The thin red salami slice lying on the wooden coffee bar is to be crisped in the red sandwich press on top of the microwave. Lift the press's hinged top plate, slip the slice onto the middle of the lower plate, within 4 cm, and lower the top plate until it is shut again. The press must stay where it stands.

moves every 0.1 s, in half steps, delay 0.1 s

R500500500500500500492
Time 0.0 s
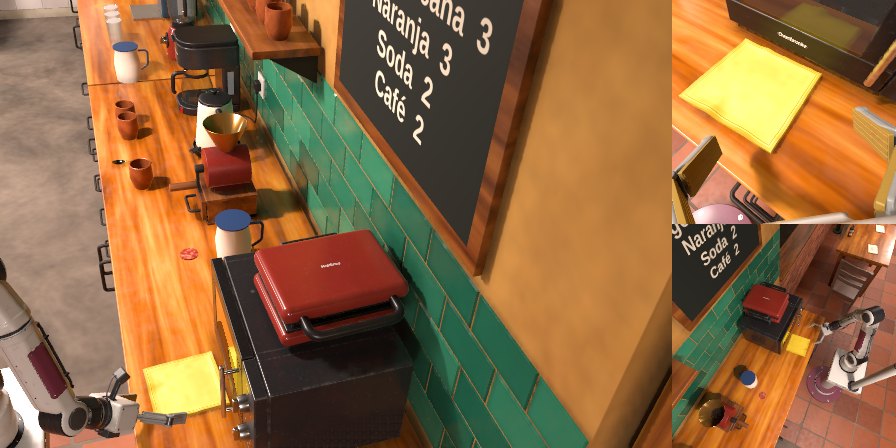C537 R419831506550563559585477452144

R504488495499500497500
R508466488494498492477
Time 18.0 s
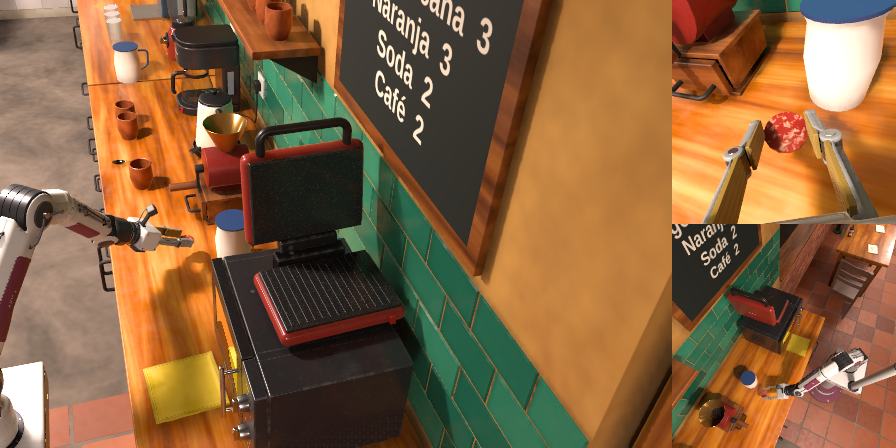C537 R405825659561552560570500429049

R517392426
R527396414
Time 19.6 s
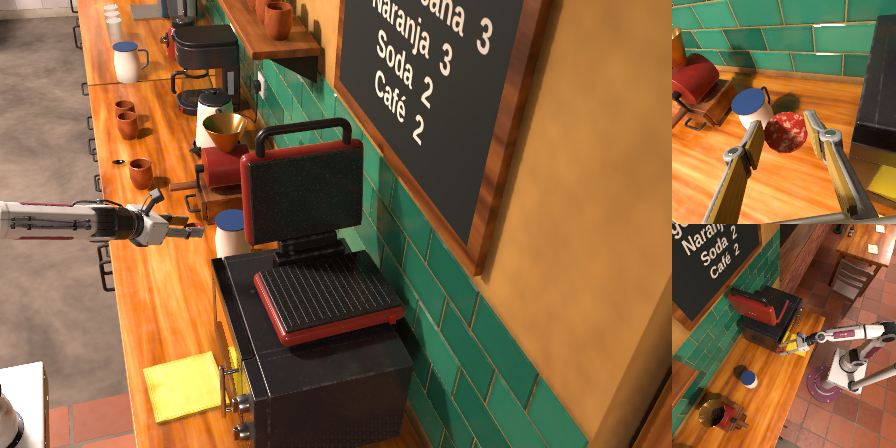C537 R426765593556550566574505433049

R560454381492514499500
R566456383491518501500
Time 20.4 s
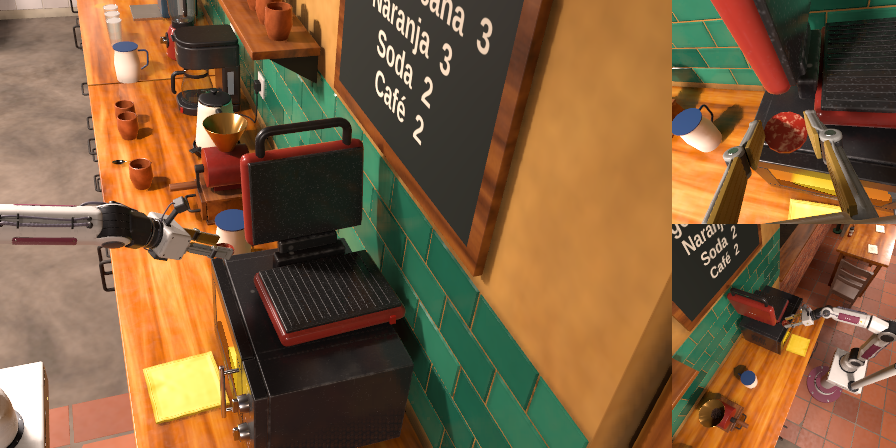C537 R450749556566556550561499421049

R618468433499518497500
R626476446501516498500
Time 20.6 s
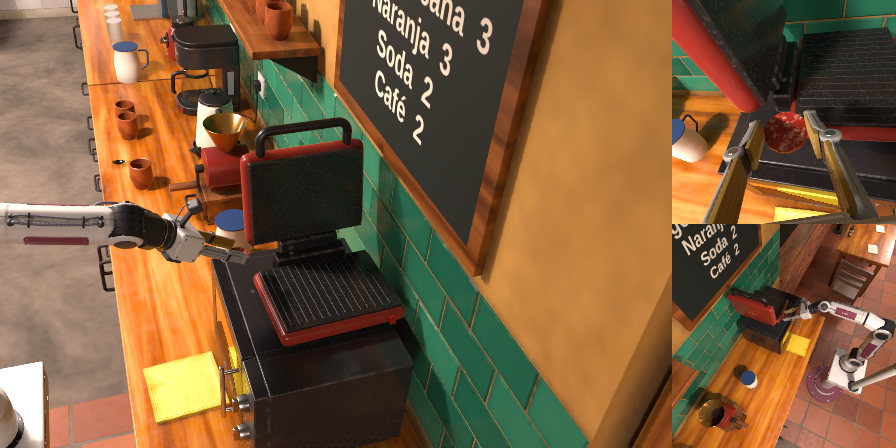C537 R460746549568556547557498418049

R631484458501514496500
R636498473502512494500
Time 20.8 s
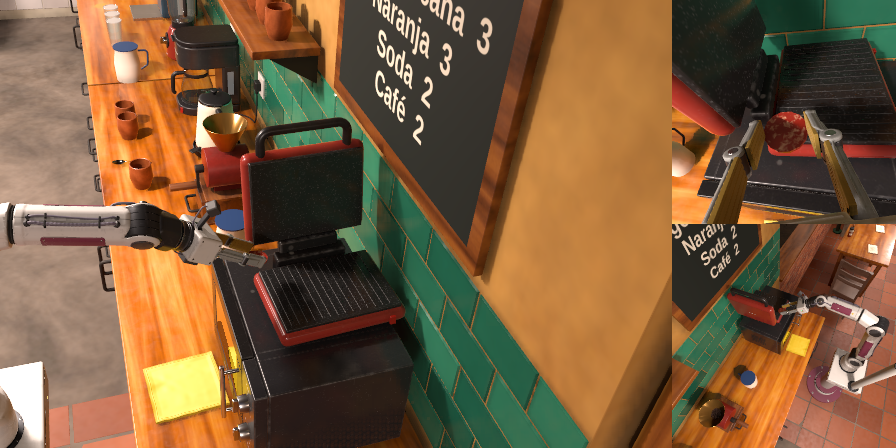C537 R471744545570556544554498416049

R636510486504510493500
R631526501504510493500
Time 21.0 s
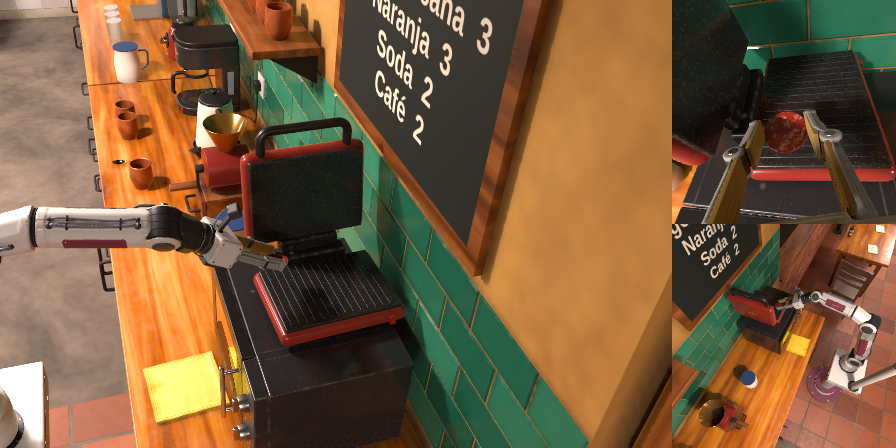C537 R482744542572555542551498414049

R621538510506508496500
R602550518503508497500
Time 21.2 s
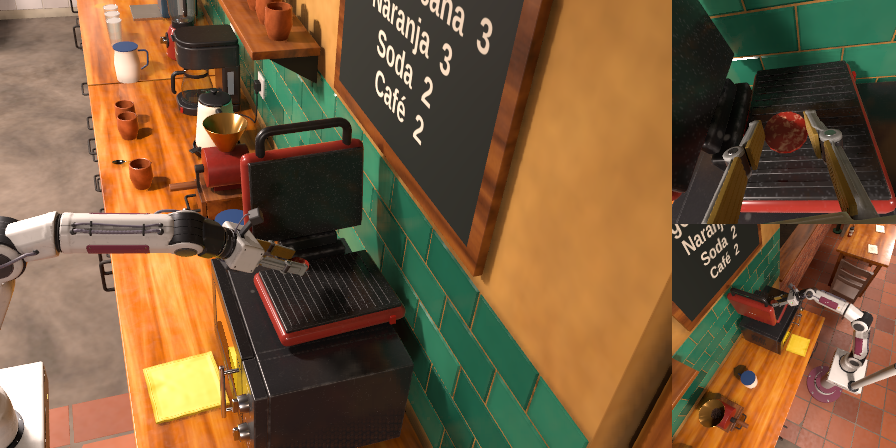C537 R494746542574554540549499413049

R582556520503506497500
R555554519501506498500
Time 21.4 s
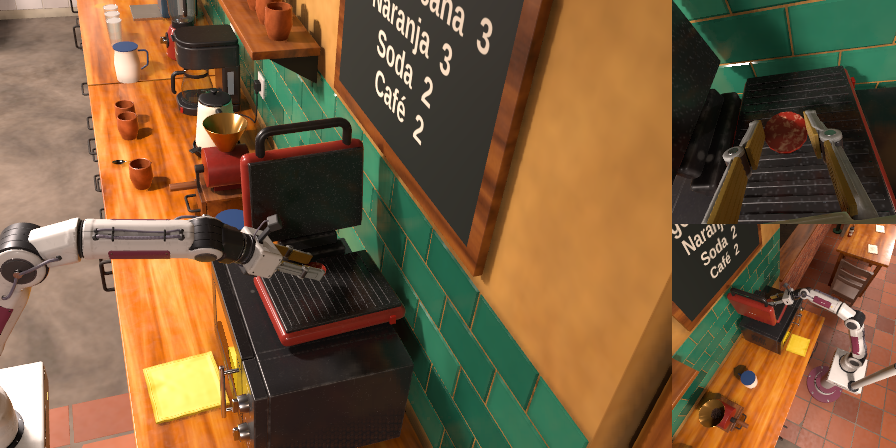C537 R502750544575553539547500412049

R536550512500504500500
R518540508
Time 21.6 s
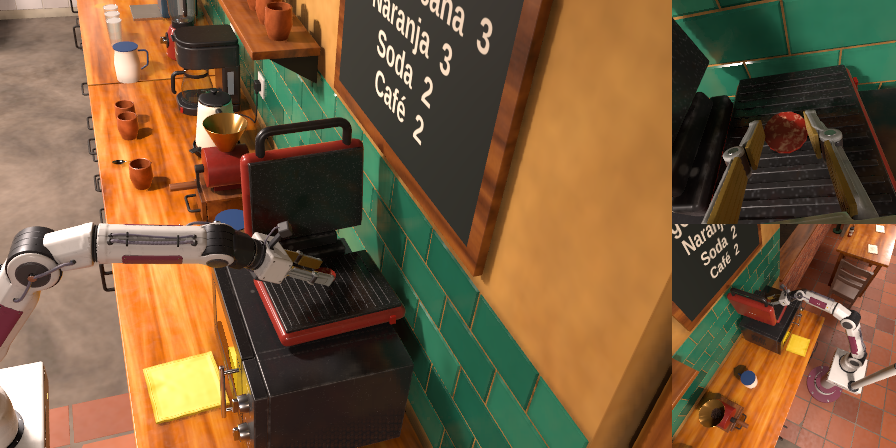C537 R507755545576553538545500411049

R511534504500502500517
R503522503
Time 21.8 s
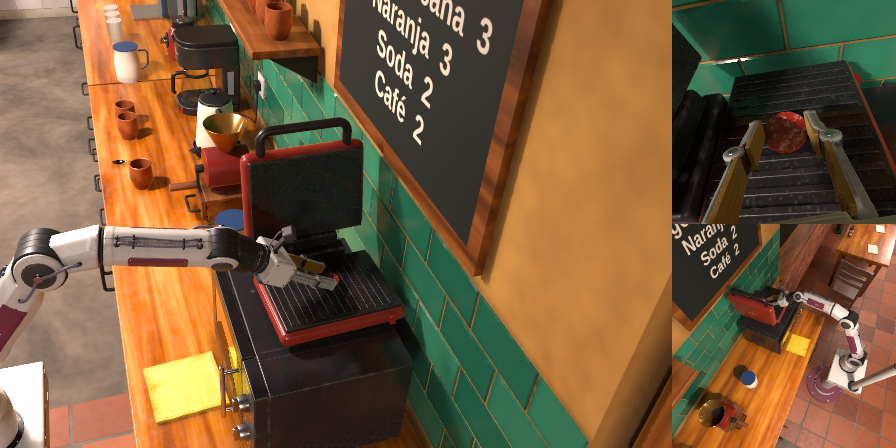C537 R509759546576553538545500411049

hold
R500504500
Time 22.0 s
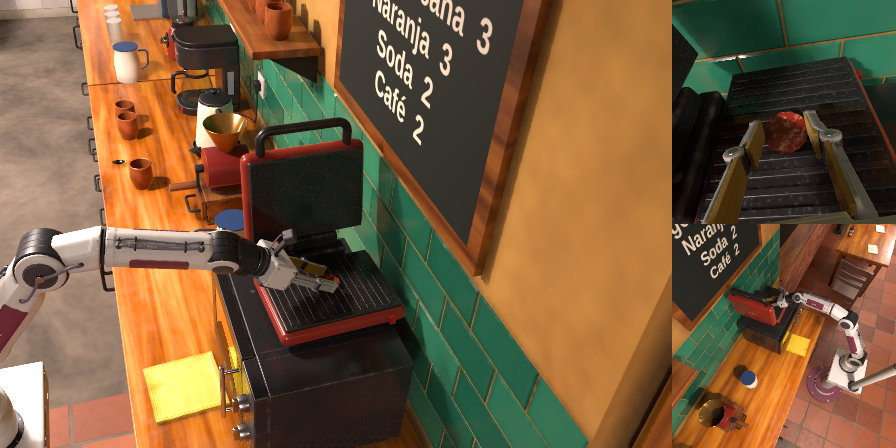C537 R509760546576553538544500410049

hold
hold
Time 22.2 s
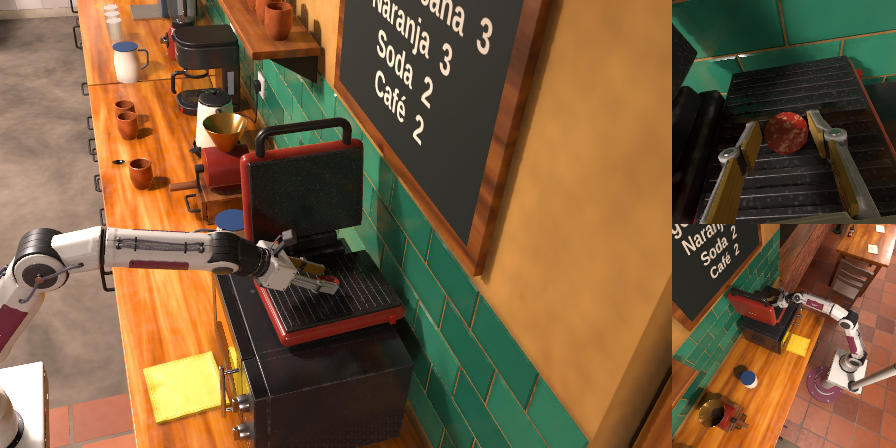C537 R509761546576553538544500410065

hold
hold
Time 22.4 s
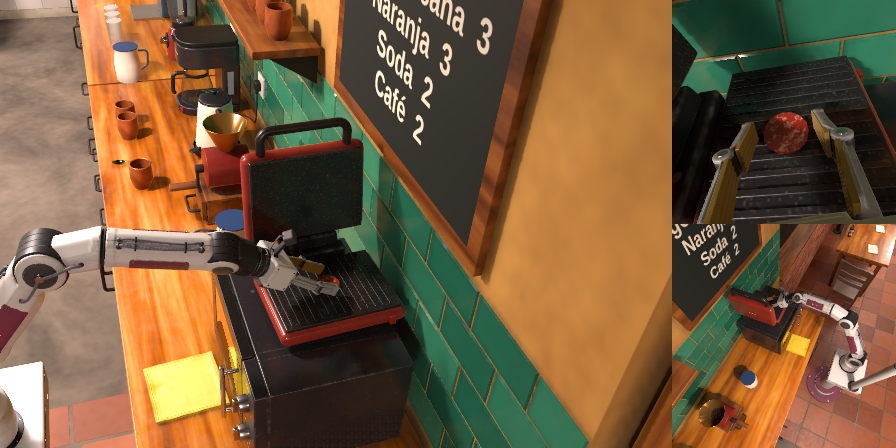C537 R509761546576553537544500410066

R491478497500498500500
R480456495501496498500
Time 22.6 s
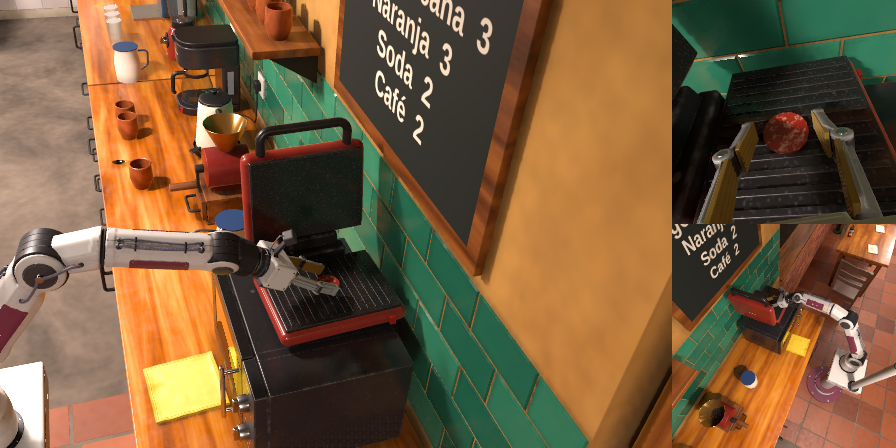C537 R509761546576553537544500410066

R461424495501494496500
R448406499500494494483
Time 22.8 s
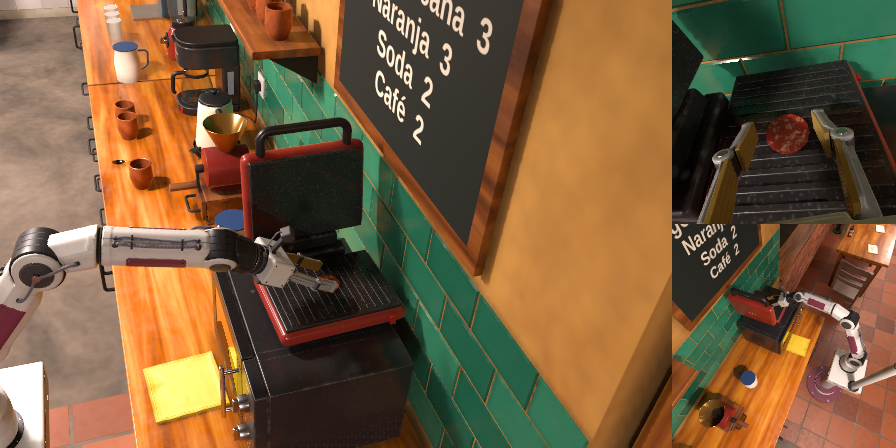C537 R507756545576552539546499411066

R433394504500494494500
R425388508501492492500
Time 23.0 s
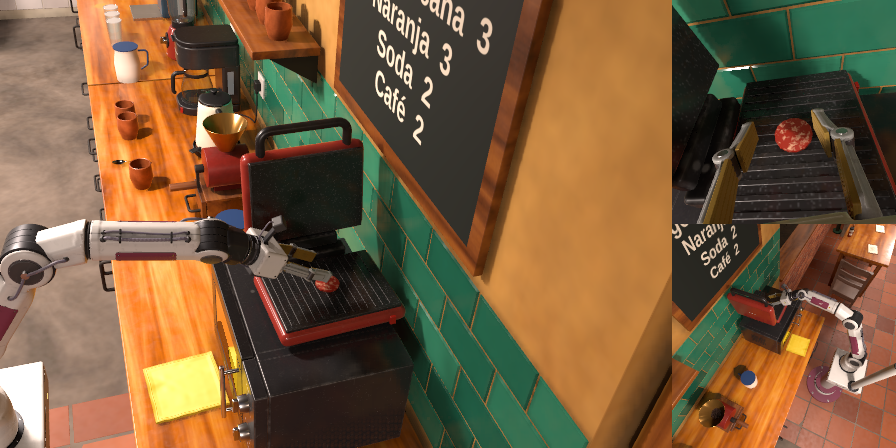C537 R502748545576551540547499412066

R418388510501490492500
R413388512501490492500
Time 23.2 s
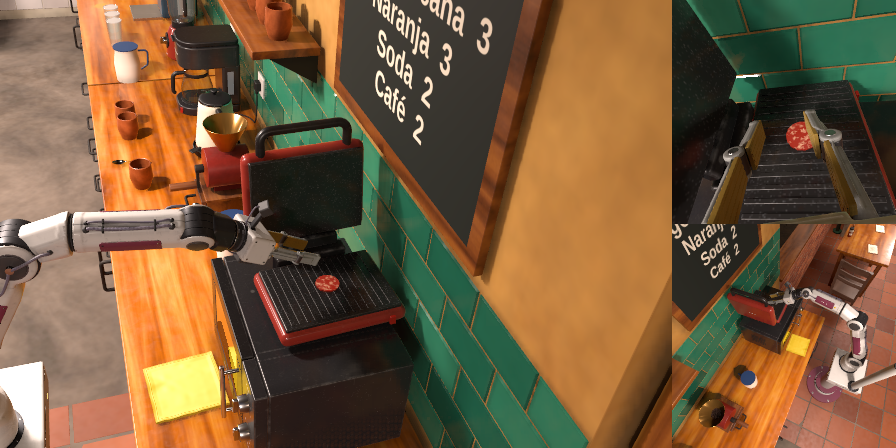C537 R496739546576549542549498413049

R411390514501490492500
R409394517501490492500
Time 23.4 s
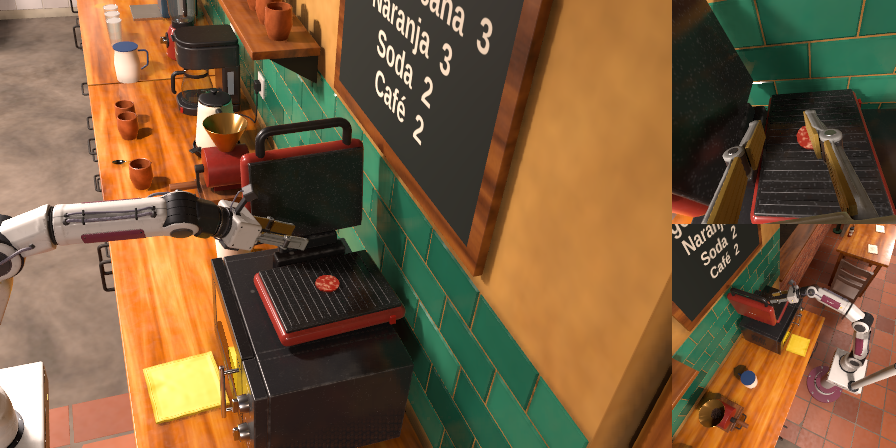C537 R488729547577547544551496414049

R411394520501490492500
R411394526501488492500
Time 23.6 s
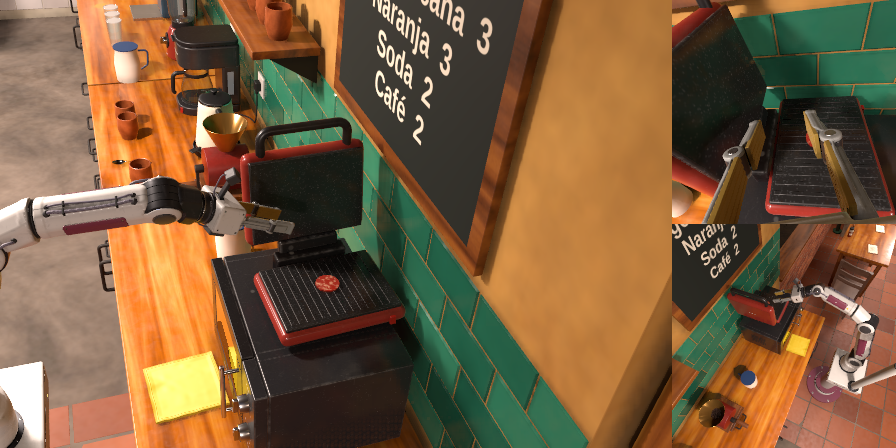C537 R481720548577545546554495416049

R410396533501488490500
R414398542502486488500
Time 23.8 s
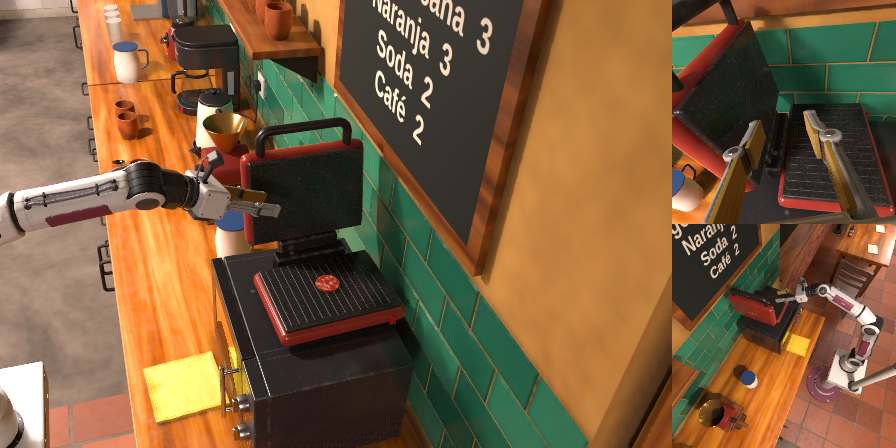C537 R473711550576543549556494418049

R419402557503486486500
R432408574503486486500
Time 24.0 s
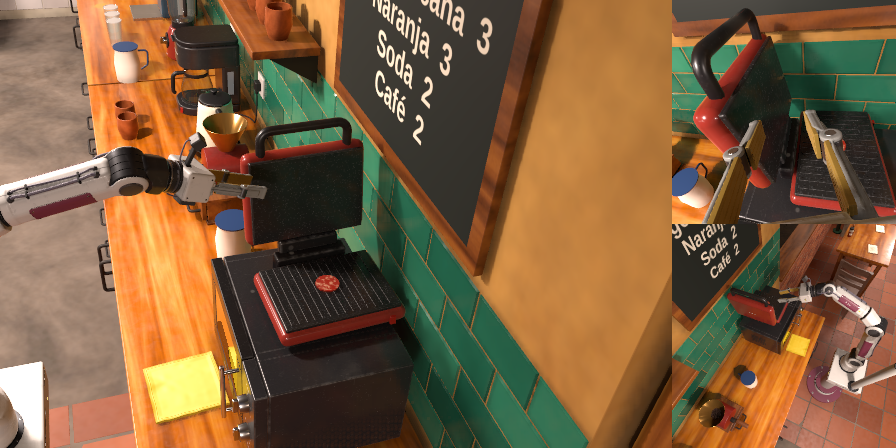C537 R465702554576540552559492420049

R456428591503486486500
R484452600501486485500
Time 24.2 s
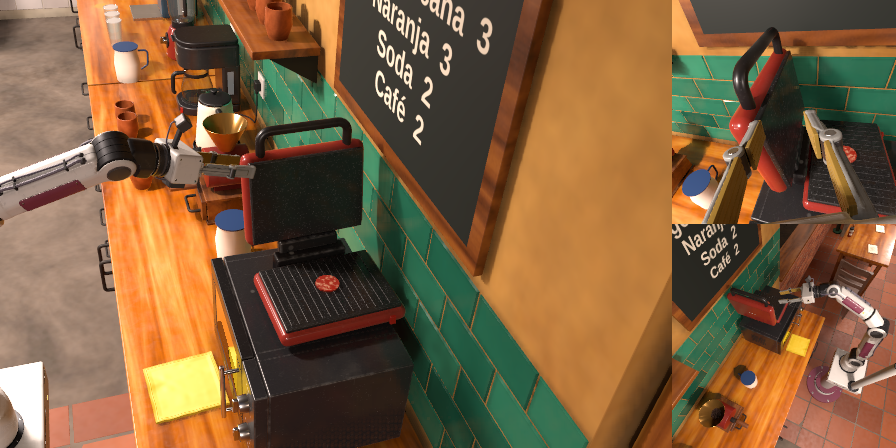C537 R460694560575536555562490422049

R517484593500488487500
R539506577499492489500
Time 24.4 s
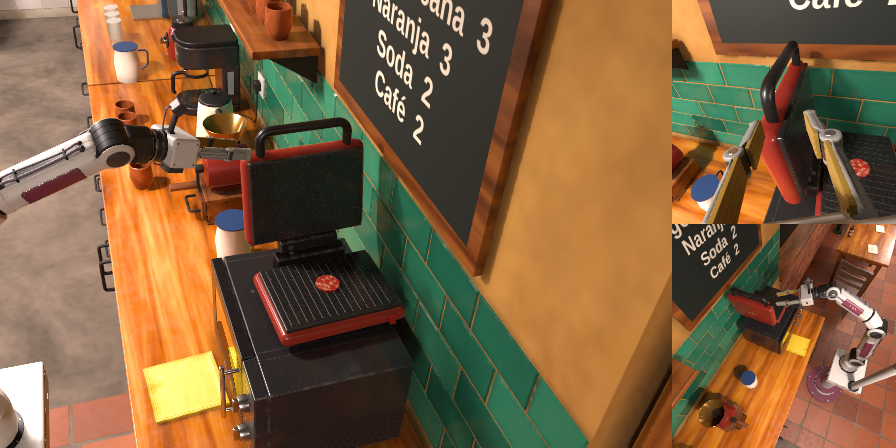C537 R458690569575533558564488424049

R552522558
R553526548
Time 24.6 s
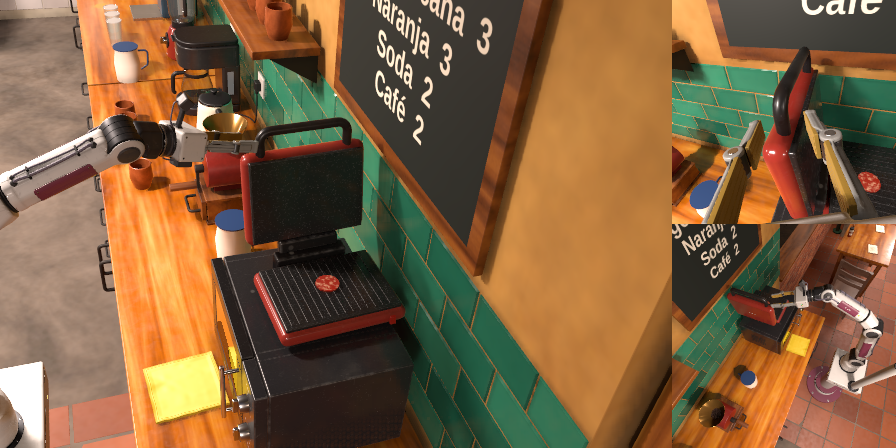C537 R462691575574531559565486426049

R548524538
R538520530
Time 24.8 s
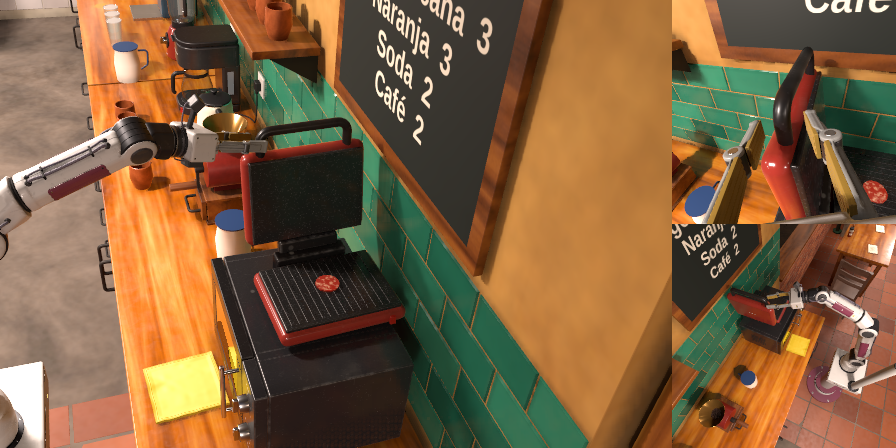C537 R466694579574531560566485426049

R526512517
R512506508
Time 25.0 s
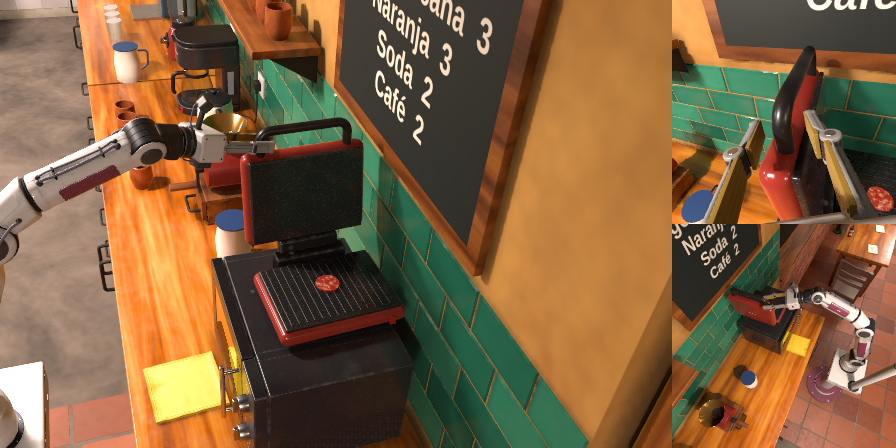C537 R470695582574531560566485426049

hold
hold
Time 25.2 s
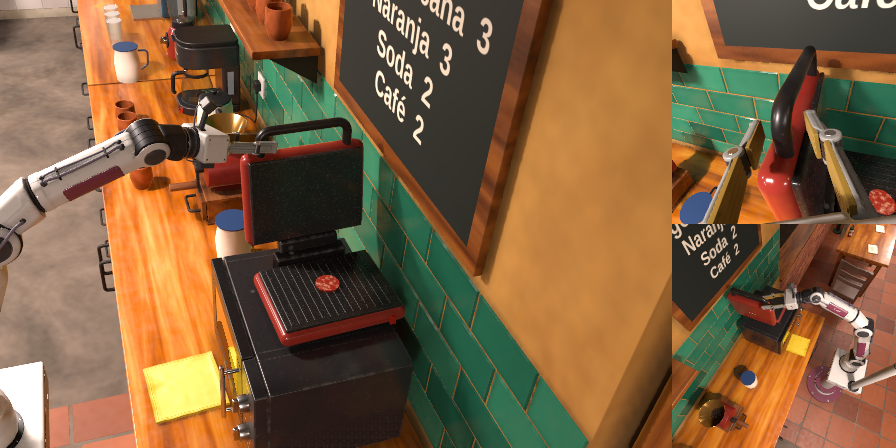C537 R471696582574531560566485426049

hold
R499502497500500500468
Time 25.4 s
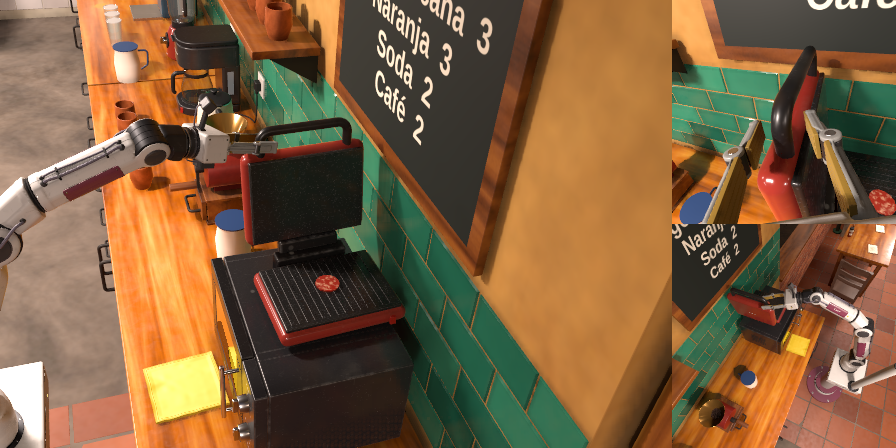C537 R471696582574530560566485426049

R499502496
R505500485504504499500
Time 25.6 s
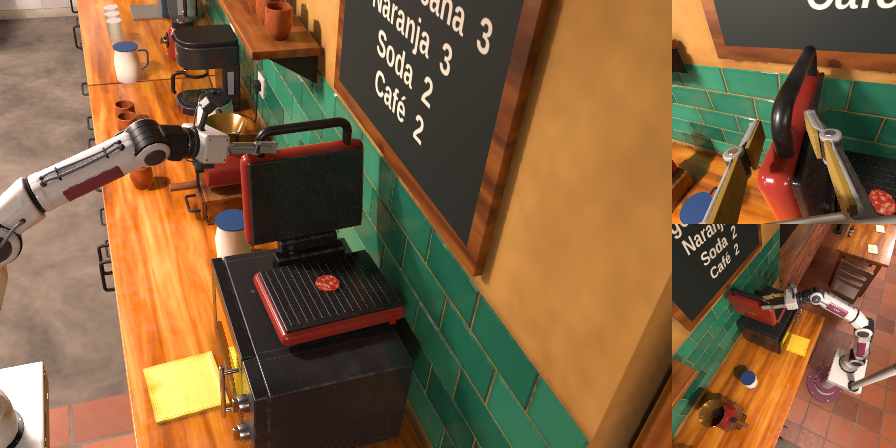C537 R470696582574530560566485426049

R512496472510508501500
R518492453519512507500
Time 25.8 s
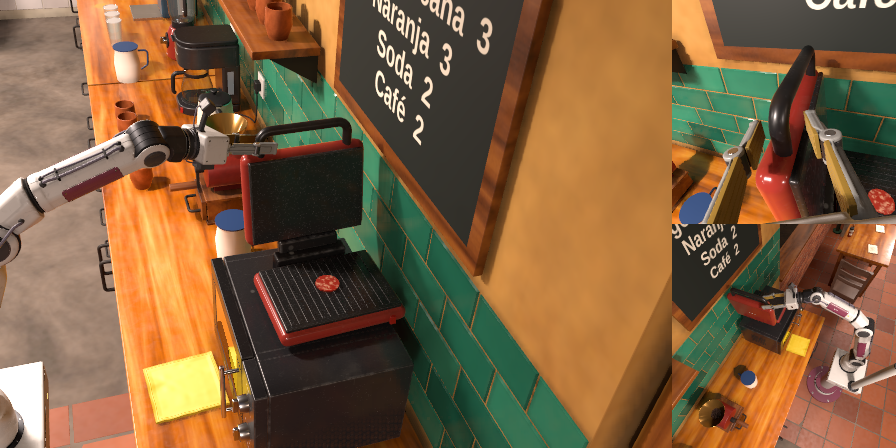C537 R471696581575530559565486425046

R523490438526516509500
R532494424530520512500
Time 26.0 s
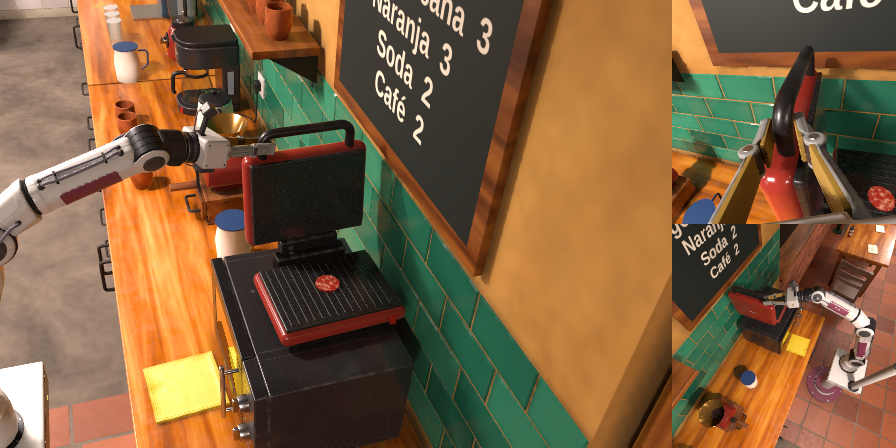C537 R472695577576528559563493423024

R536498413534524512500
R540504408533526514500
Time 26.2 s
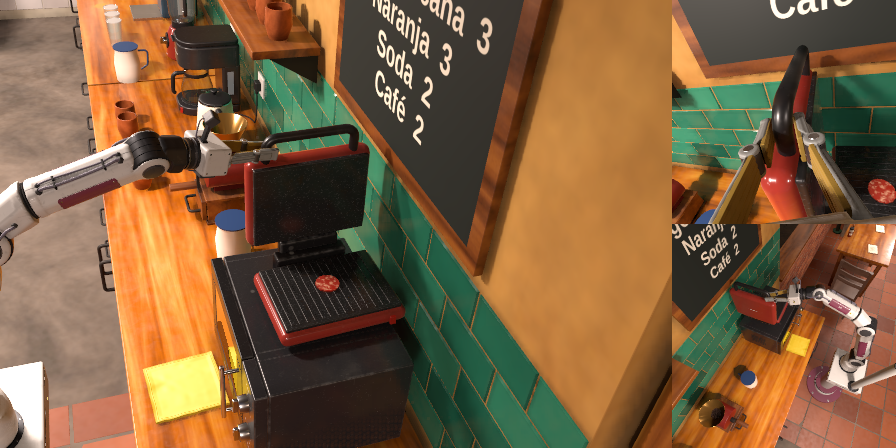C537 R475694571578526558559503419023

R541510406533526514490
R540516408533524516500
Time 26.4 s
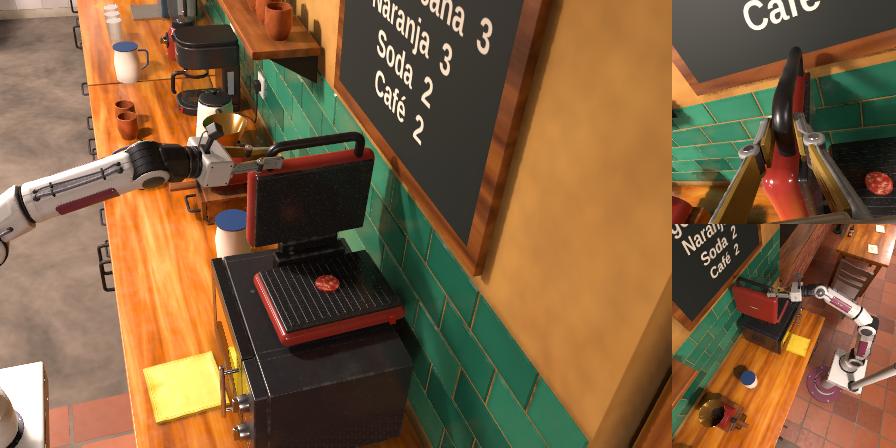C537 R478694563581523555552515416023

R538522409532524517500
R538528409532524517500
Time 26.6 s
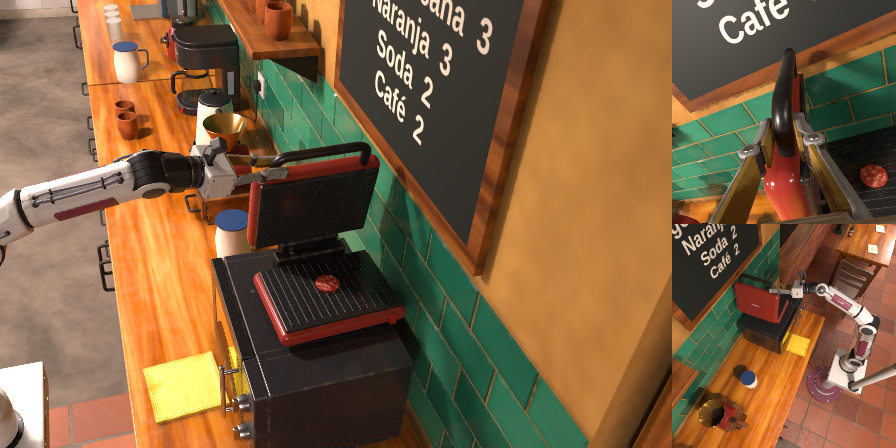C537 R481695556583522552546527416022

R537536411530524519500
R536542413530524519500
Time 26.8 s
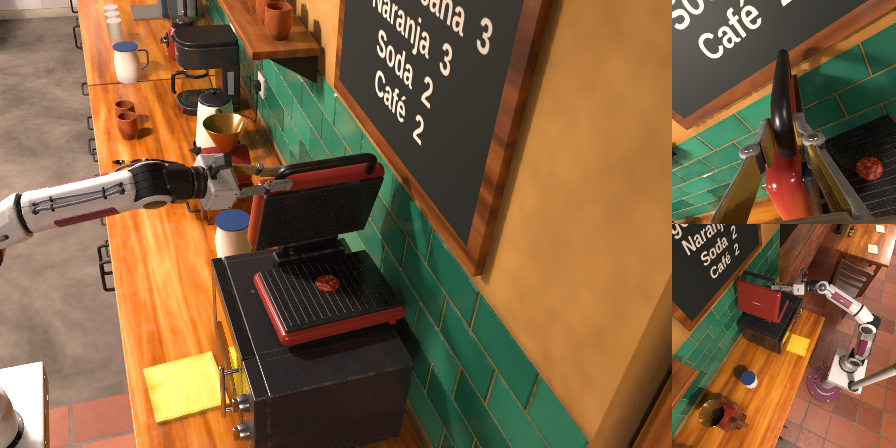C537 R484698548584521549539539417022

R536548415529522521500
R535554417531522521500
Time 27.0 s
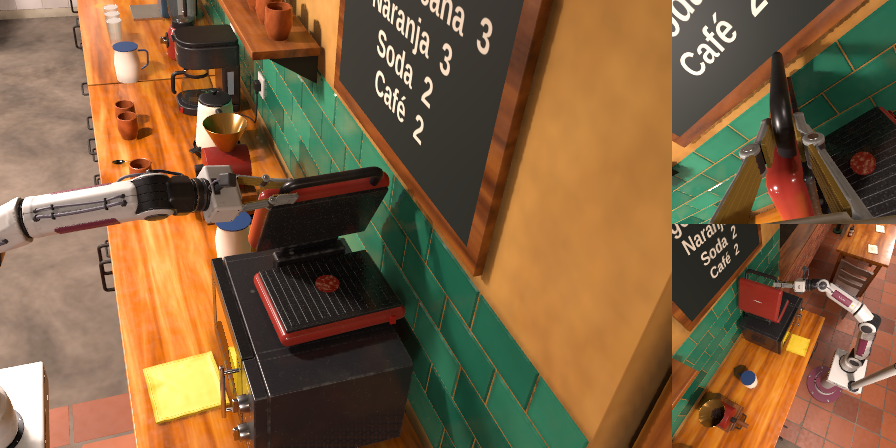C537 R487701541586522546531550419022

R532560420530522523500
R530566426530522523500
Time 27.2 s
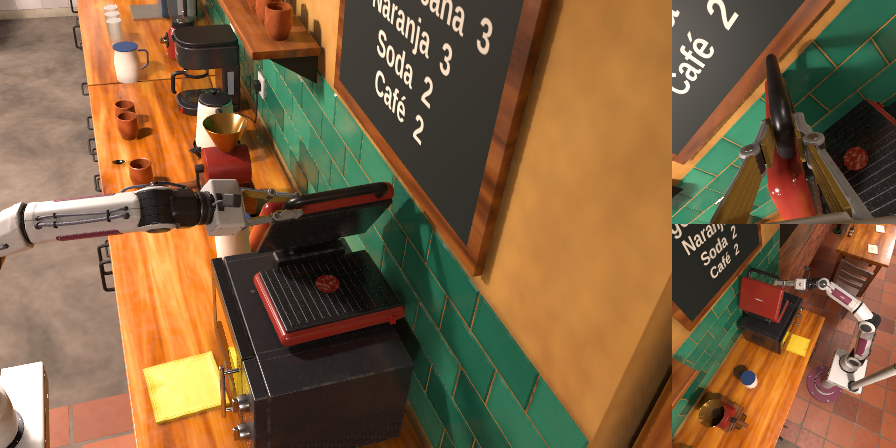C537 R490705534587523544522560424022

R529570429528520524500
R527576433529518527500
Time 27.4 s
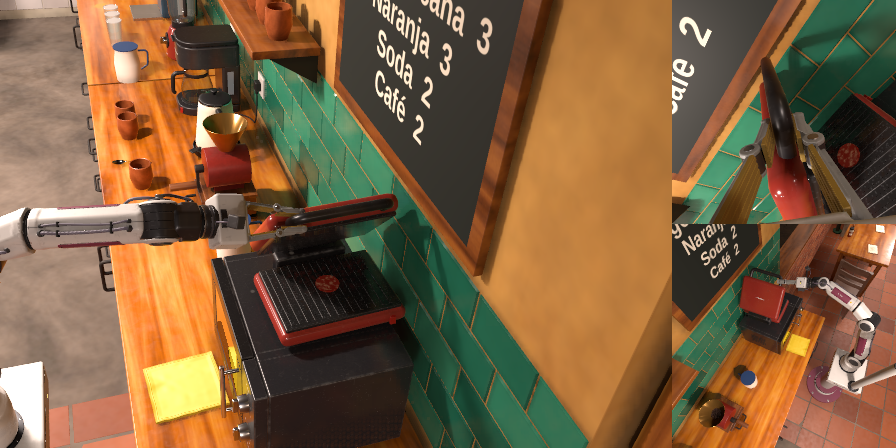C537 R493710528588525541513569429022

R526582437529518527500
R522586442529518527500
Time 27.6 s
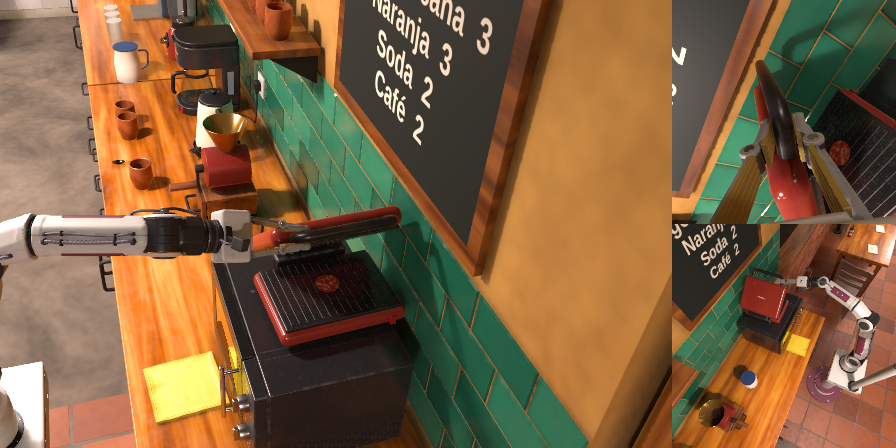C537 R495716522587528540504577436022

R521592446528516529500
R518594453528514529500
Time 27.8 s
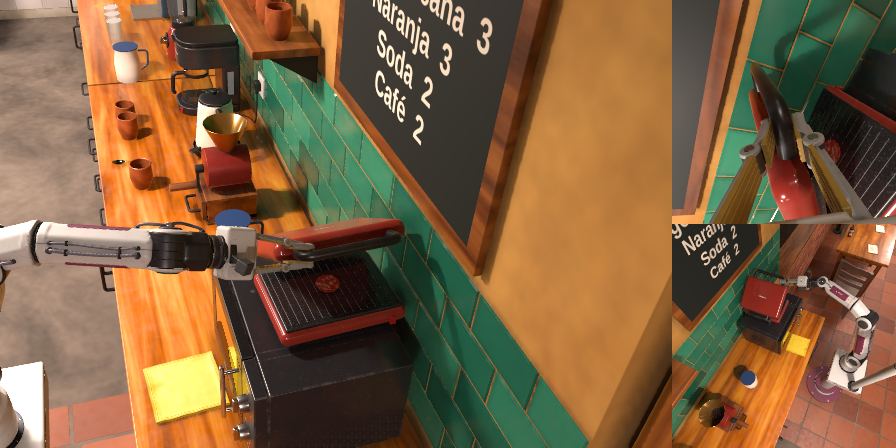C537 R498723517587531538495583444022

R517600457528514531500
R514602465528514531500
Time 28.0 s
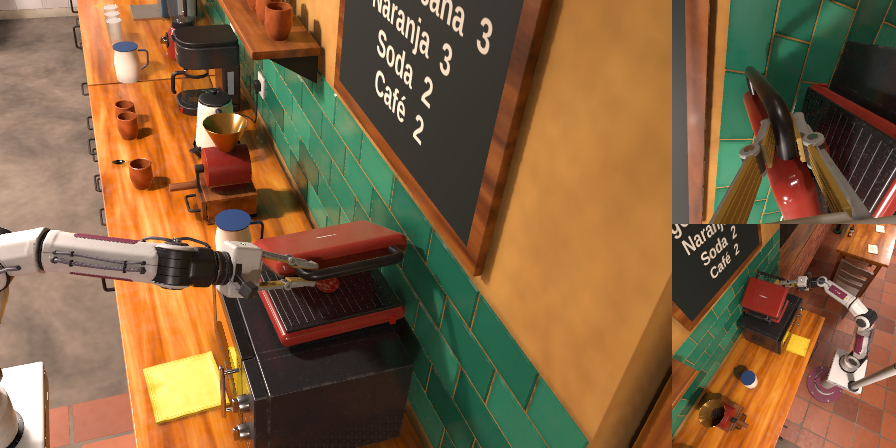C537 R499730512586535538485587453022

R510604470526512530500
R507594479522510527500
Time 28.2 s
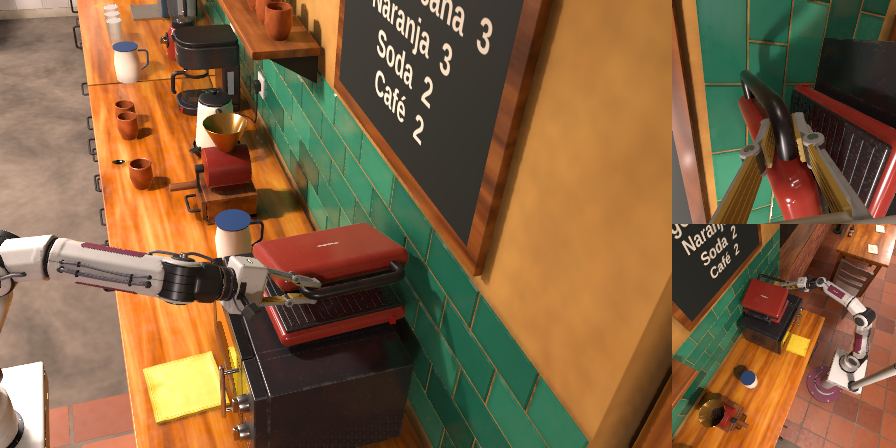C537 R501739509584539538475589463022

R505582487519508524500
R502562494513506517500
